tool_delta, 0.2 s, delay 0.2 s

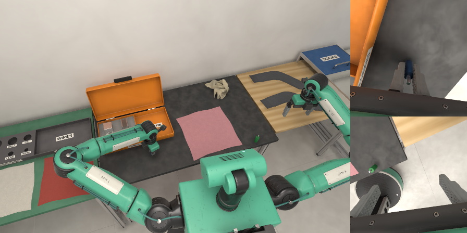R 610 908 715, 0 100 -1, 100 0 7, 110. L -131 1109 609, -1 100 -1, 53 0 -85, 14. Base. Camera 1142, 0 79 61, 100 0 0

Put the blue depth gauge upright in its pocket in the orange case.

R500500500 L496494425500500457486 B500500500
